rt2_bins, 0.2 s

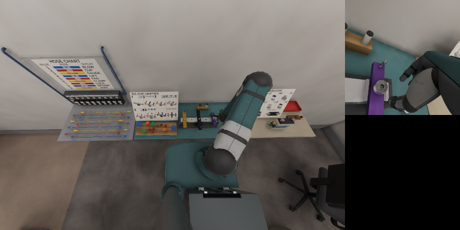R 469 -236 117, 0 0 -100, 85 -53 0, 23, tips 15 20 124, 15 74 125, 7 43 74. Head 0 62. Camera 4 175 1037, 47 0 -88, 0 -100 0

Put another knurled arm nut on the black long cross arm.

0 120 96 119 128 128 111 193 128 128 128 128 128 128 128 128 128 128 128
